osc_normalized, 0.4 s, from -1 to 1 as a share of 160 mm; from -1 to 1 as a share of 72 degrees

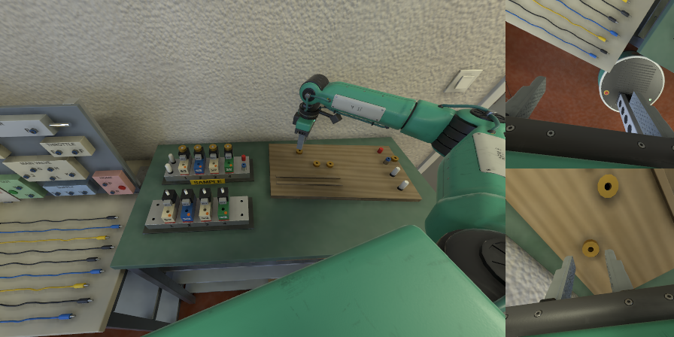R 595 -397 74, -1 0 -100, -68 73 1, 39. L 383 448 290, 0 0 -100, 0 -100 0, 110. Base. Head -20 49. Camera 128 -26 569, 62 -23 -75, -34 -94 0

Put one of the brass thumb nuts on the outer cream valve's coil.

[0.003, 0.011, 0.001, 0.000, 0.000, 0.000, 0.29, 0.000, 0.000, 0.000, 0.000, 0.000, 0.000, -1.00, 0.000, 0.000, 0.000, 0.000, 0.000]
